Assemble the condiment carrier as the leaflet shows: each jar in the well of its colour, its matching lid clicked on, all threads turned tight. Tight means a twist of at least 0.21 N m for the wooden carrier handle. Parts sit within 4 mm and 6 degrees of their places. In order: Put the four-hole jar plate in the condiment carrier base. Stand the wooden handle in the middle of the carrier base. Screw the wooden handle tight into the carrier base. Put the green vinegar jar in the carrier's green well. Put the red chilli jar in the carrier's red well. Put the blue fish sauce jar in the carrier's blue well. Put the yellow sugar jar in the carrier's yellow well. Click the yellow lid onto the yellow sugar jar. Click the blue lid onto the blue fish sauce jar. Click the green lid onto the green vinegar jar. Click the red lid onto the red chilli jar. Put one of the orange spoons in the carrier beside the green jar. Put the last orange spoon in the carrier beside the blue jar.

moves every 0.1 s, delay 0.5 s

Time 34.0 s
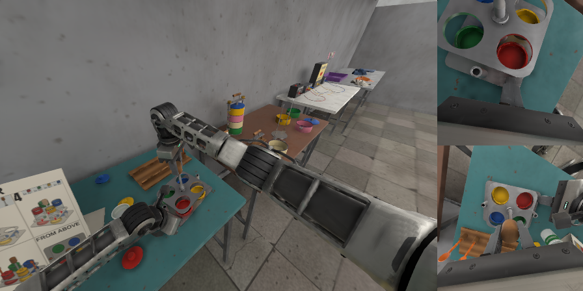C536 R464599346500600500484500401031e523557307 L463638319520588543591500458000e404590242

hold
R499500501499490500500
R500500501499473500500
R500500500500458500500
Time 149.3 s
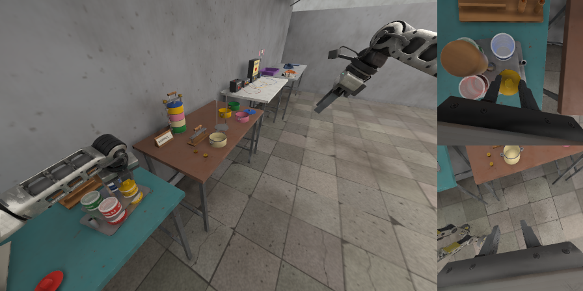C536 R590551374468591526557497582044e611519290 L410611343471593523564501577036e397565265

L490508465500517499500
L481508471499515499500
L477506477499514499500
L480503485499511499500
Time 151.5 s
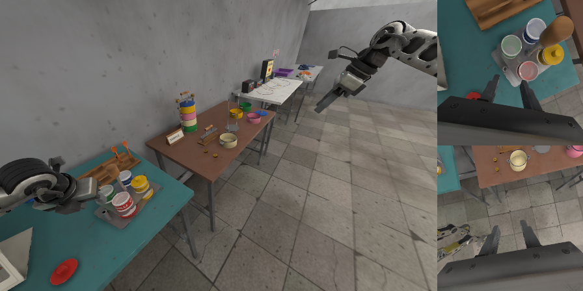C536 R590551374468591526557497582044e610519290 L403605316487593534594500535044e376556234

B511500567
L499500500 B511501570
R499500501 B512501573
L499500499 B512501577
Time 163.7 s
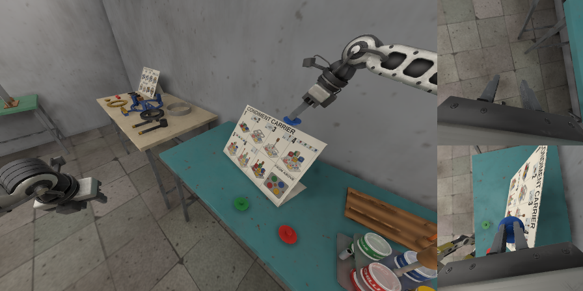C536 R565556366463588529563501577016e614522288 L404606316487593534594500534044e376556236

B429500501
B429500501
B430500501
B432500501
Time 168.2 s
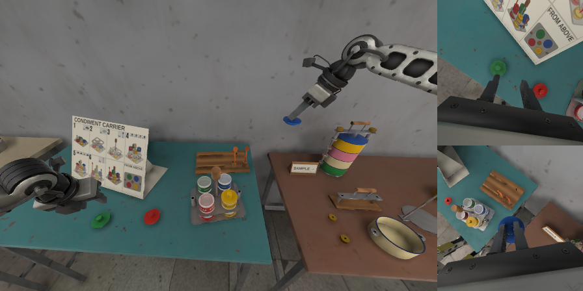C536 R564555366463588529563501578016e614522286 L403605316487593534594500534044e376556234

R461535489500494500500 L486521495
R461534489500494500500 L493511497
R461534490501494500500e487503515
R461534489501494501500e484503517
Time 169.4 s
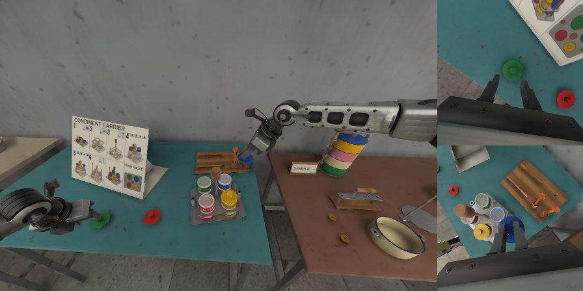C536 R523592355458588521545500589016e602528300 L392623312487593534594500534044e376557227

hold
R500500500
hold
hold
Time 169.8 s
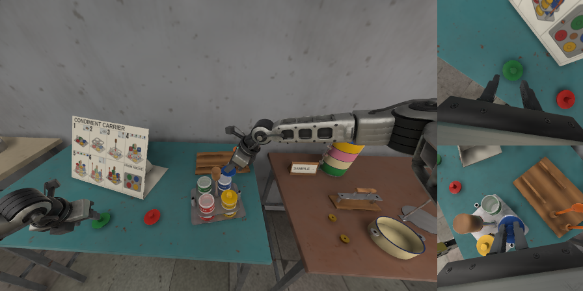C536 R509605351456588518538500593016e592533308 L392623312487593534594500535044e376557227

hold
R500504501
R500509502
R500512502
R500512501e498503501
R500512500e496503502
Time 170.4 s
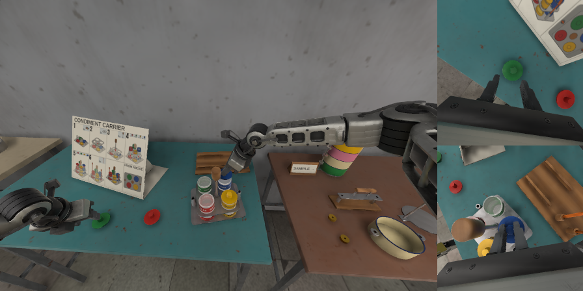C536 R506607351456588517536500593016e590534309 L392623312487593534594500534044e376557227

R499511500e496503502
R499511500
R498510501
R498513501
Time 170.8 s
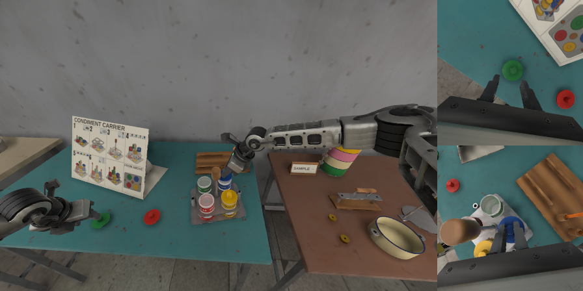C536 R506611351456588517536500593016e589536309 L392623312487593534594500534044e376557227

R498517501
hold
hold
R501508499
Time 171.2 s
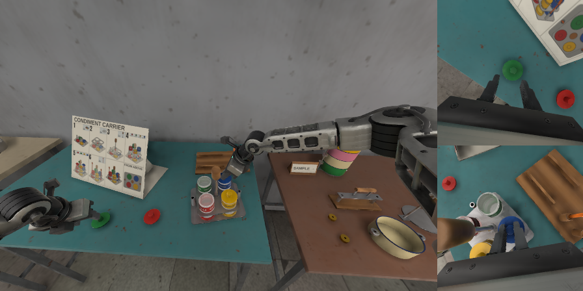C536 R506614352456588517537500593016e588536310 L392622312487593534594500534044e375557227

R502501499
R502496499
R502492499
R500492500
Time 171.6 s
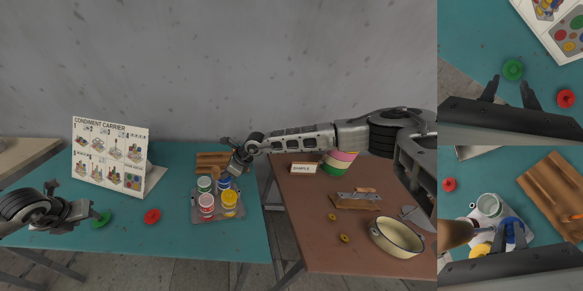C536 R505614352455588518536500593016e587537311 L392622312487593534594500535044e375557228

R500496500
hold
hold
hold
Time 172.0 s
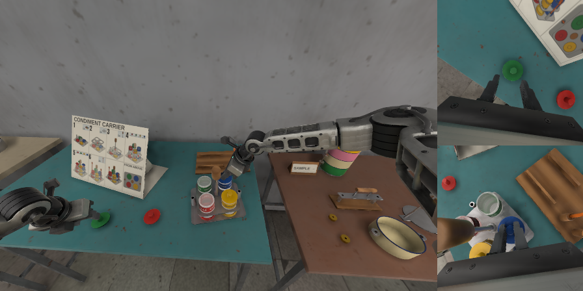C536 R506613351456588517536500593016e588536309 L392622312487593534594500534044e375557227

R500504500 L500508508500501500500
R501507500 L500516515499502499500
L500522516499502499500
R501502500 L499522512500501500500
L498520508
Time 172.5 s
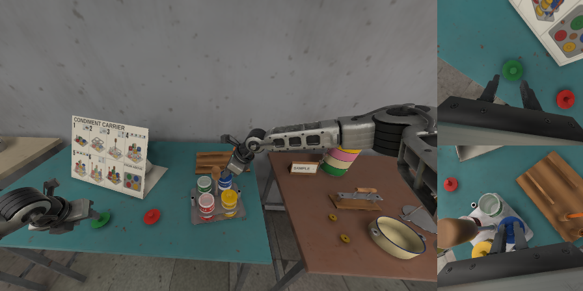C536 R506612351456588517536500593016e589536309 L392622312487593534594500534044e375557227

R500500499500500500520 L498515506
L499509503
R500500500
hold
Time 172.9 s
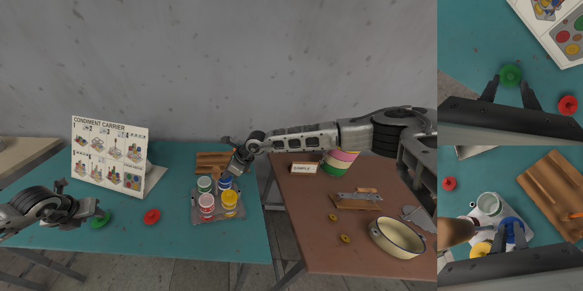C536 R506613351456588517536500593016e589536309 L392628317489594533595500533044e378561231

R500499500 L500500500500500500464
R500493500
R500487500
R500485500
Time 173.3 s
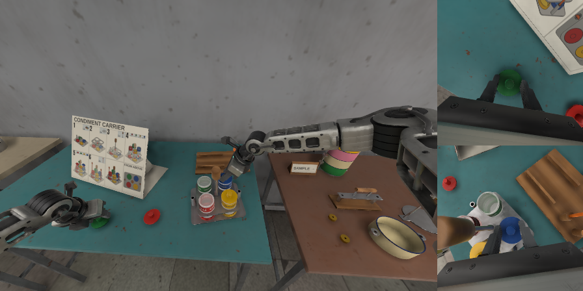C536 R506614351456588517536500593036e589537309 L392635319489594534595500532044e380564234

R500487500
R500492500
hold
hold
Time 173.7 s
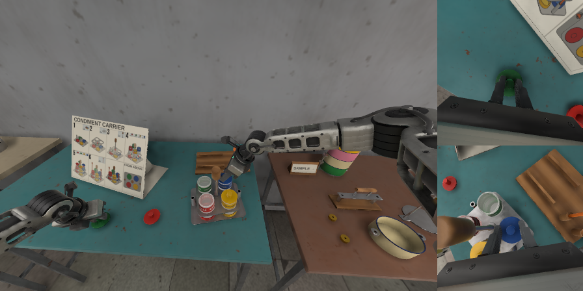C536 R506612351456588517536500593036e589536309 L392635319489594534595500532016e380564234

hold
hold
hold
hold
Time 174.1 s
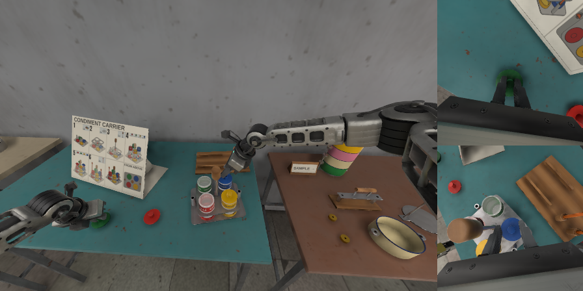C536 R507607351456588517537500593036e590534309 L392635319489594534595500532016e380564234

R499500500
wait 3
R502497504500506500500 L505488501500504500500
R505494510500512500496 L513476503500508500500
R508491515499518500500 L527471507500513500500
R510490519499523499500e497488501 L540474510499517500500
R511490522499526499500 L547477512499518500500e505498520
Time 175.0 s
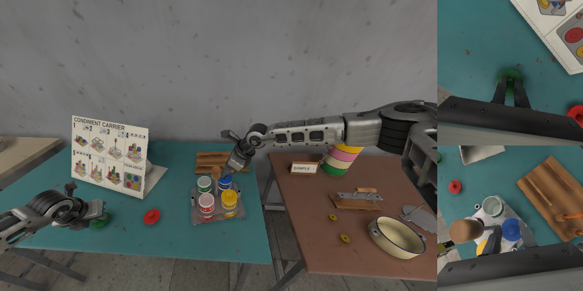C536 R506607351456588517536500593036e590534309 L392635319489594534595500532016e380564234

R512491523499526499500 L548480513499519500500
R514493524499526499500 L549482514500519500500
R514496524499527499500 L549484515500519499500
R513499524500527500500 L547484516500519499500
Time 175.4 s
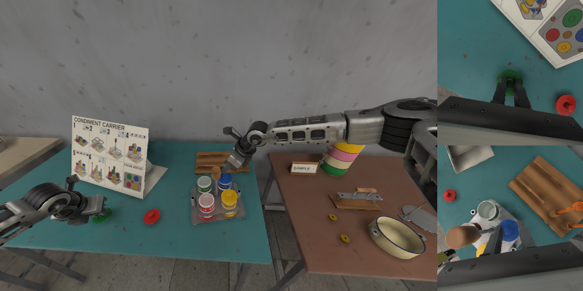C536 R508605355459588524551501586032e590532309 L398627321492594535598500522016e379562235

R513501523500526500500 L546484516499519500500
R513504521499525499500 L546485517499519500500
R512505519499523499500 L546487517500519500500
R509505515500518499500 L545489517501519500500
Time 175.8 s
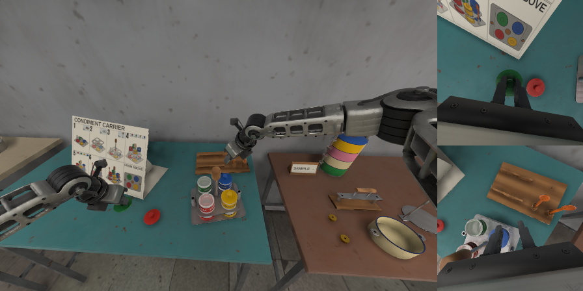C536 R513601365472589536579501561032e587528310 L418618326502594534600500494016e382563244

R506504510500513500500 L545489517501518500500
R503503505 L545491516500518499500
R501501502500502500500 L545494515500519499500
R500500500 L545496514501519500500
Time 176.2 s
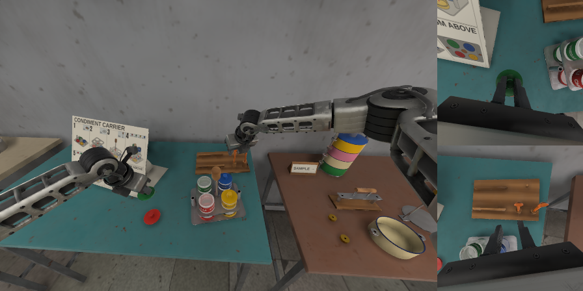C536 R519601375488590543597500526032e582529312 L438611333512594532594500466016e390564257

L545498513501519500500
L544501511501518499500
L541502510501517499500
L532503507501513499500
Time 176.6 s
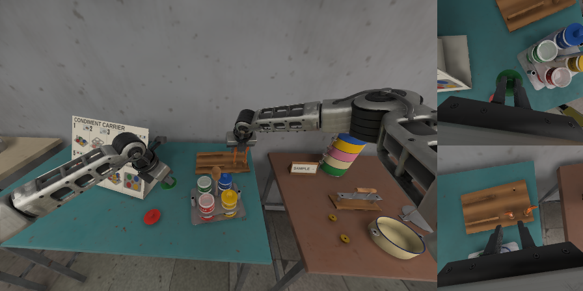C536 R522603379497590544600500506032e578530314 L458607340520594527581500441016e401563270

L522503505500509500500
L511502502500505500500
hold
hold
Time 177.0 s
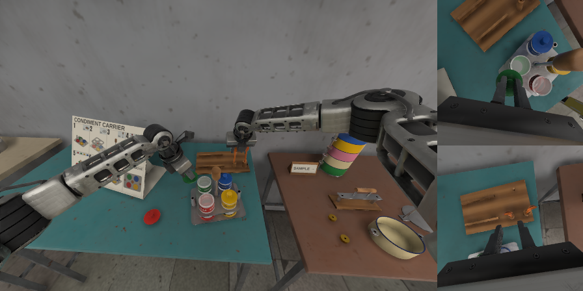C536 R522603379497590544600500506032e578530314 L478606346528594521561500421016e415562280

hold
hold
L500505500
L500510499
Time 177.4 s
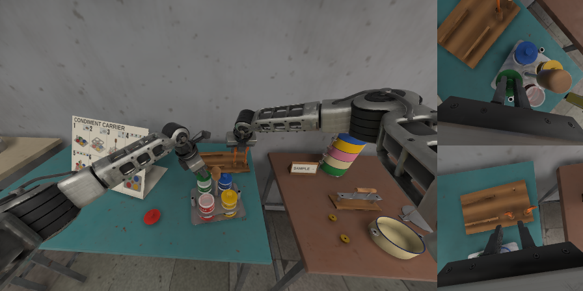C536 R522603379497590544600500506032e578530314 L488607348531594517548500412016e424561284

L501513499
L500513500
L500512500
L500512500
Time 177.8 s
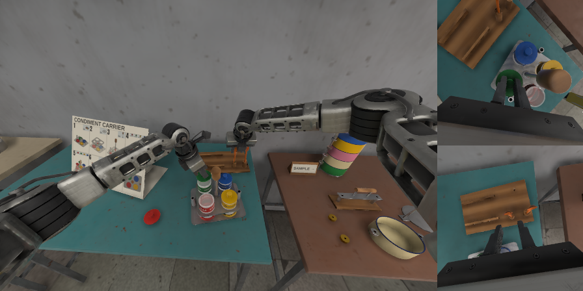C536 R522603379497590544600500506032e578530314 L488607348531593517548500412016e423561284

L501511500
L501511501
L502515501499500500500
L502519500
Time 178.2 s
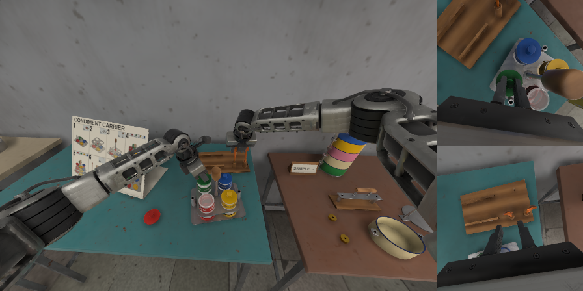C536 R522603379497590544600500506032e578530314 L488613348531594517548500412016e424563283

hold
L501517500
L500511500
L499504499
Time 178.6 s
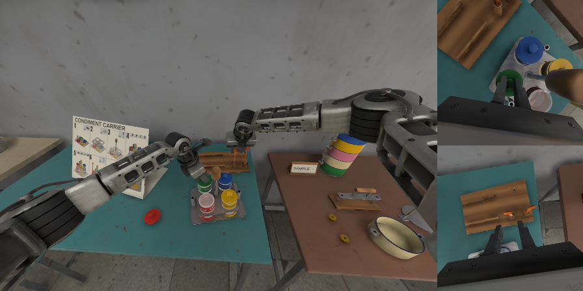C536 R522603379497590544600500506032e578530315 L488615349532593518548501412016e425564284

L499498499
L499494499
L500493499
hold
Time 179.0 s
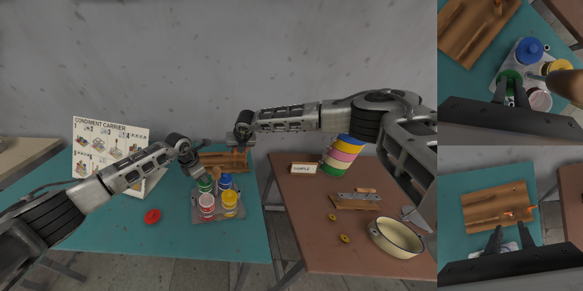C536 R522603380497590544600500506032e578530315 L488615349532593518548500412016e425565284

L500499500
hold
hold
L499503500
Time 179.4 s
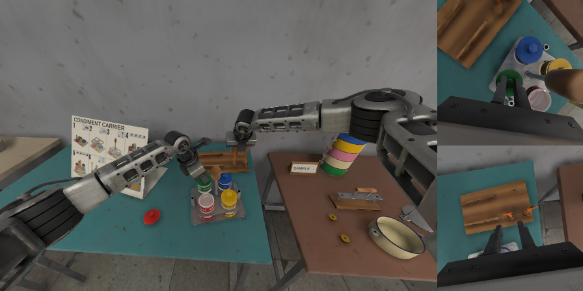C536 R522603379497590544600500506032e578530314 L488613348531594517548500412016e424564283

L499505500
L499504500
L500502500500500500520
hold
L500500500
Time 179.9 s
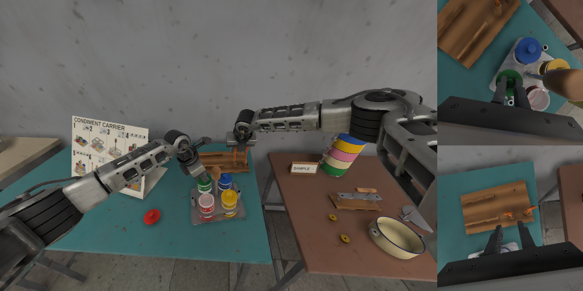C536 R522603379497590544600500506032e578530314 L488613348531593517548500412016e424563283

hold
L500497500
L499487499500499501500
L495476498500497500500
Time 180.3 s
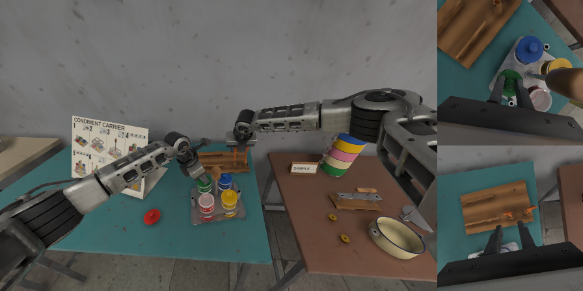C536 R522603379497590544600500506032e578530314 L488615348532593517548500412036e424564283

L482474490500494500500
L466480481500490500500
L456492476500488500500
L453504473500487500508
L453512473500487500500
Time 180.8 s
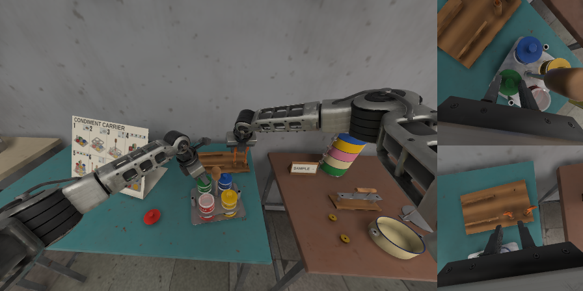C536 R522603379497590544600500506032e578530314 L488612347531594517549500413036e424563283

L454517474499488500500
L455521475499488500500
L456523476500488500500
L458525476500488500500
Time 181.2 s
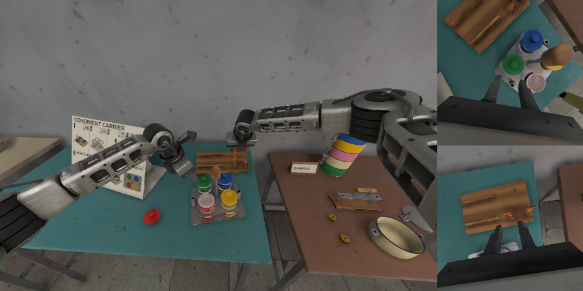C536 R522603379497590544600500506032e578530314 L475604341528593521560500420036e410561278

L461525478500488500500
L469521482500491500500
L479514488500494500500
L489507494
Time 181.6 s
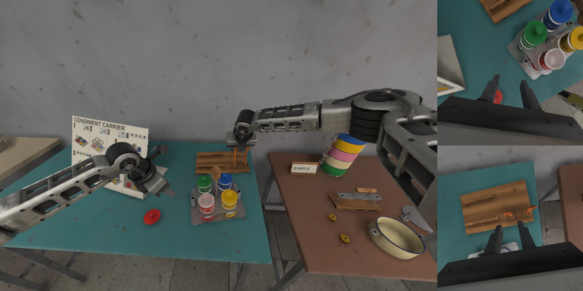C536 R522603379497590544600500506032e578530314 L455611330524593526574500433044e394564262

hold
L500501500
hold
hold
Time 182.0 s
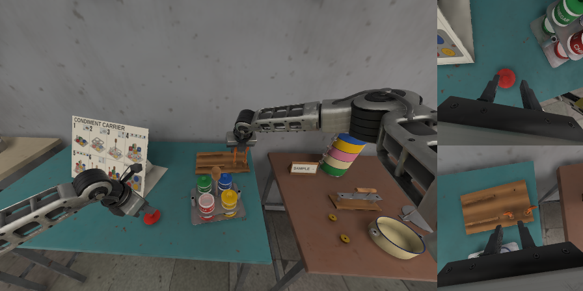C536 R522603379497590544600500506032e578530314 L439621320520593530584500446044e384565246

hold
L503509503500499500500
L505518506
R500500500 L505523506
L505521506
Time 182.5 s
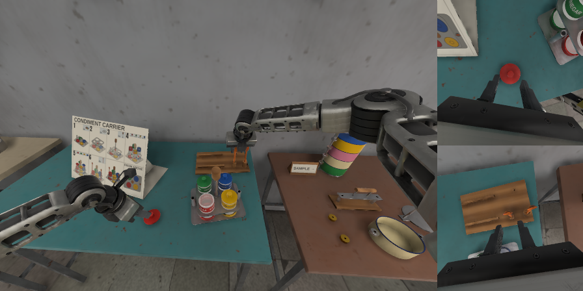C536 R522603379497590544600500506032e578530314 L436623319519593531585500448044e383565244

L504518506
L502514505
L501508502
hold
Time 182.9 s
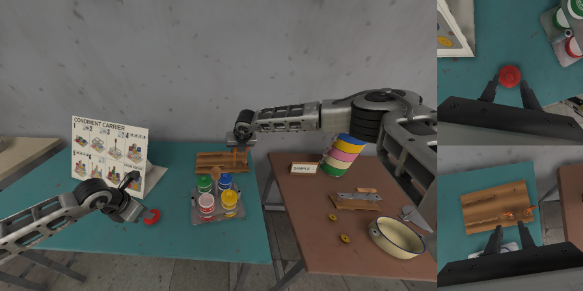C536 R522603379497590544600500506032e578530314 L437627320519593531586500448044e385567245

L500500500
L500500500500500500464
hold
hold
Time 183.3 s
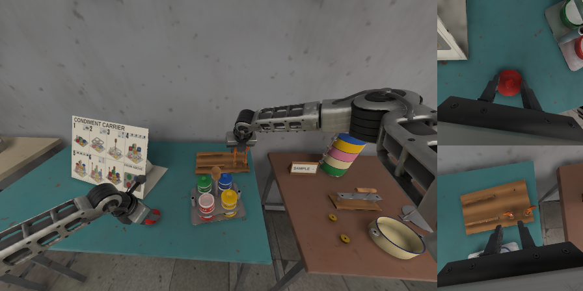C536 R522603379497590544600500506032e578530314 L439635323519593531586500448044e388570247

hold
hold
hold
L503488500
L507476500
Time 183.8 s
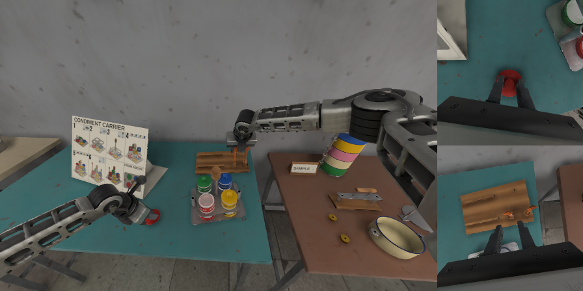C536 R522603379497590544600500506032e578530314 L439635323519593531586500448017e388571247

L517467500
L528465500
L536465501
L541468503
L543472507
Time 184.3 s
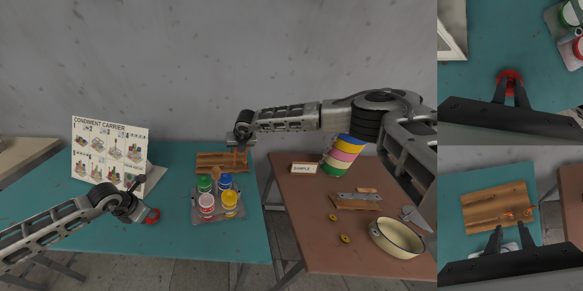C536 R522603379497590544600500506032e578530314 L440632323519593531586500448016e388570247

L545476509
L546480510
L548485511
L548492508
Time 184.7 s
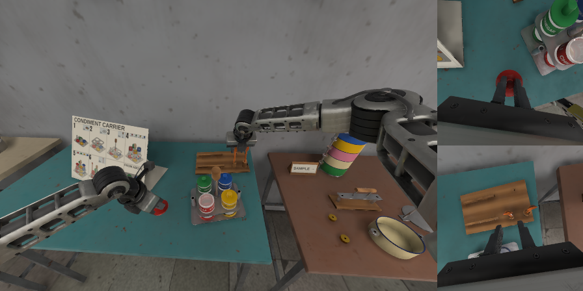C536 R522603379497590544600500506032e578530314 L452617323519593531586500448016e390568253

L545498504500500500500
L536502501
L525504499
L512504499
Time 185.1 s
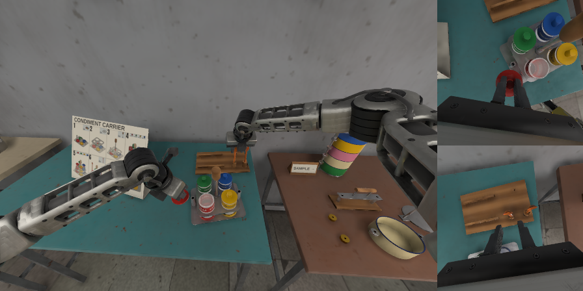C536 R522603379497590544600500506032e578530314 L472607326518593531586500448016e401568267

hold
L500500500
hold
hold
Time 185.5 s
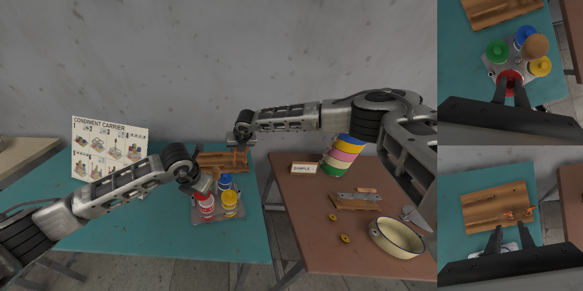C536 R522603379497590544600500506032e578530314 L489606328518593531586500449016e416569277

L501505499
L501510499
L501512499
L500512499
L500512500
L500512500
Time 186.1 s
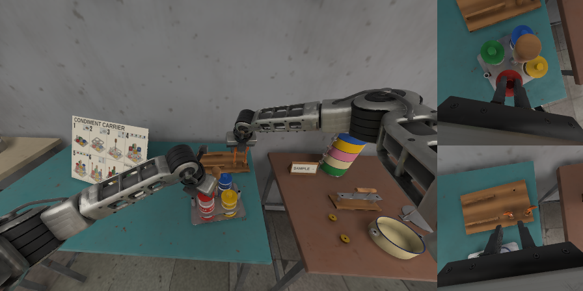C536 R522603379497590544600500506032e578530314 L491607328518593531586500448016e418570278

L500511501
L500511501
L500515501
L500518502
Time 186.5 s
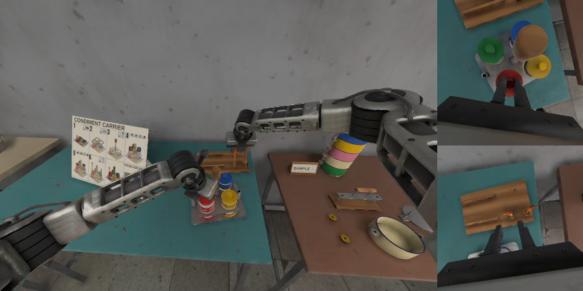C536 R522603379497590544600500506032e578530314 L491612327518593531586500448016e419572277

L501518501
L500517501
L500511500
L499503499
